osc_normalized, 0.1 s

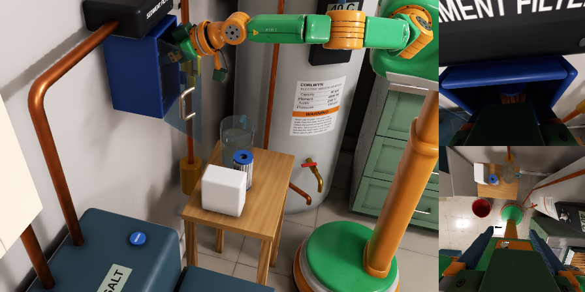R 228 20 1212, 0 0 -100, 0 -100 0, 80. L 615 358 1131, 89 0 -46, 0 -100 0, 59. Camera 217 1123 1593, 22 -74 -64, -96 -30 1

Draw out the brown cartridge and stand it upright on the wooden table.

[0.000, 0.000, 0.000, 0.000, 0.000, 0.000, -1.00, -0.001, -0.002, 0.004, 0.000, 0.000, 0.000, -0.24]
